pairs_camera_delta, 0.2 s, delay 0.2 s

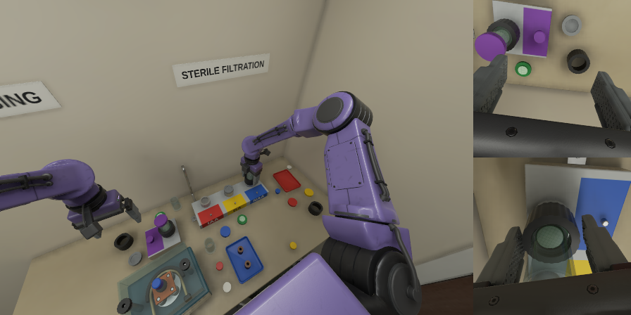R 67 102 785, 0 73 68, 68 50 -54, 64. L -349 197 465, 0 73 69, -90 30 -31, 94. Base. Camera 696, 0 -73 -69

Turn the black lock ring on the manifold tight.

R: position x=+0 y=+0 z=+0 rotation rx=-0.1 ry=-34.7 rz=-32.5 grip=-15 | L: position x=+0 y=+0 z=+0 | base forward=+0 left=+0 turn_left=+0.0
